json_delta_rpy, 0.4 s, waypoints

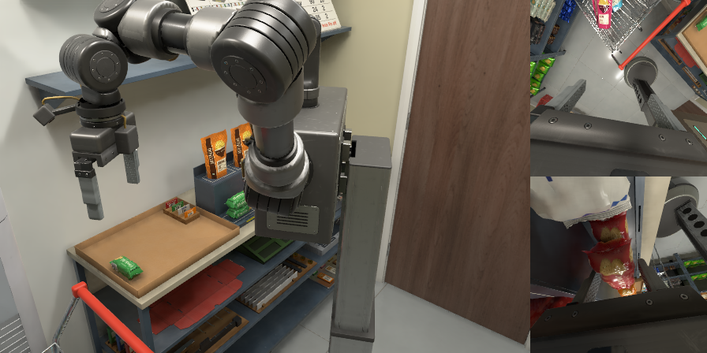R 219 -766 976, 27 51 -82, -89 46 0, 66. L 296 447 1474, 0 0 -100, 0 -100 0, 110. Base. Camera -71 1017 1822, 19 -87 -45, -98 -21 0

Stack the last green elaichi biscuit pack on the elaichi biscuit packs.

{"right": {"position": {"x": 1.9, "y": 0.9, "z": 28.2}, "rotation": {"roll": -2.4, "pitch": 1.0, "yaw": 0.0}}, "left": {"position": {"x": 0.1, "y": 0.1, "z": 0.0}}, "base": {"forward": 0.0, "left": -0.1, "turn_left": 0.0}}
